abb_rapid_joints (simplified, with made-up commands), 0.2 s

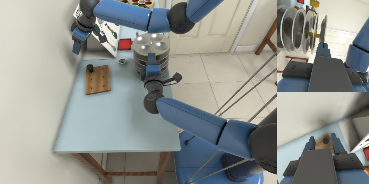R joints 12 30 72 -1 -70 2, 717 -352 988, 51 -12 -85, -23 -97 0, 52. L joints -39 9 69 101 -53 -16, 390 -256 991, 0 -100 2, 0 2 100, 3. Torso joints 777. Base. Camera 414 275 1442, 5 -61 -79, -100 0 -6
T_ROB_R: MoveAbsJ [11.8,30.4,71.8,-1.0,-70.4,1.8], v10, fine, tool0;
T_ROB_R: g_MoveTo 51.7;
T_ROB_L: MoveAbsJ [-38.8,9.2,68.7,101.2,-52.7,-16.1], v10, fine, tool0;
T_ROB_L: g_MoveTo 2.5;
Set_torso [776.7];
Set_base [0.0,0.0,0.0];

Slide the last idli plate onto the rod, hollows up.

T_ROB_R: MoveAbsJ [12.2,27.9,68.4,0.1,-64.4,-0.2], v300, fine, tool0;
T_ROB_L: MoveAbsJ [-38.7,9.2,68.7,100.6,-52.6,-15.8], v20, fine, tool0;
T_ROB_L: g_MoveTo 15.5;
Set_base [0.2,-0.2,0.0];
